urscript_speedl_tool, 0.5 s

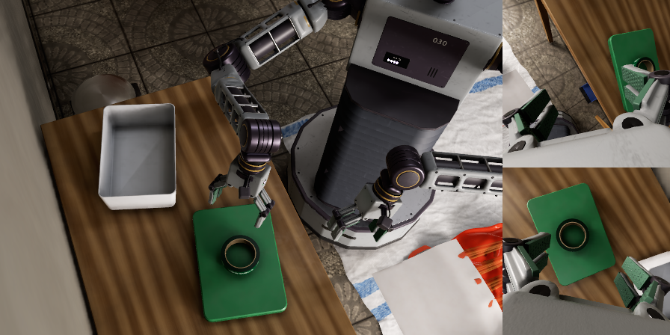R 31 1190 548, -18 93 -32, -88 -1 47, 112. L 311 1209 500, -32 90 -30, -92 -37 -14, 112. Camera 1362, 5 87 49, 100 -5 0

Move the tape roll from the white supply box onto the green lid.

speedl(in_tool([0.000, 0.000, -0.003, 0.00, 0.00, 0.00]), a=5) # right
rq_move(0) # right
speedl(in_tool([0.000, 0.000, 0.000, 0.00, 0.00, 0.00]), a=5) # left
rq_move(0) # left
